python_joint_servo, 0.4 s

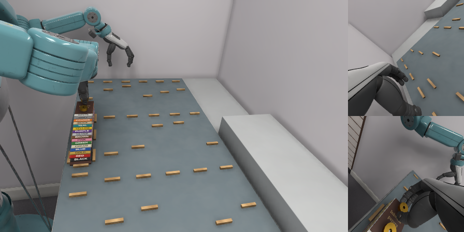R joints 74 -2 -102 83 76 -41 -9, 336 168 85, 1 -1 -100, -10 100 -1, 18, tips 15 31 123, 24 63 125, 6 63 125. L joints 10 39 11 97 42 -71 -4, 473 459 104, 0 0 -100, -100 0 0, 66, tips 15 -7 124, 21 -87 126, 4 -87 125. Torso joints 364. Base. Camera 413 -629 512, 26 81 -52, 97 -24 10
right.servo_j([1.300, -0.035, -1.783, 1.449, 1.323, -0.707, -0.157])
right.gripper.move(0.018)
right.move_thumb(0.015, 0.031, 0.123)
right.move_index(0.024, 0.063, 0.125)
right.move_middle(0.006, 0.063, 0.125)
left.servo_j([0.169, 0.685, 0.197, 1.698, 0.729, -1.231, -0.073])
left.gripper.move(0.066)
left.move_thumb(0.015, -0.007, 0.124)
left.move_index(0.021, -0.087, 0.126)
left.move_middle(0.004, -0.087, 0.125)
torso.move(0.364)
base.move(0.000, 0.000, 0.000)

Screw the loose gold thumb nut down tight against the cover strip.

right.servo_j([1.109, -0.033, -1.682, 1.657, 0.522, -1.098, 0.900])
right.gripper.move(0.003)
right.move_thumb(0.017, 0.037, 0.121)
right.move_index(0.023, 0.060, 0.124)
right.move_middle(0.006, 0.061, 0.124)
left.servo_j([0.168, 0.685, 0.197, 1.698, 0.729, -1.231, -0.073])
left.gripper.move(0.065)
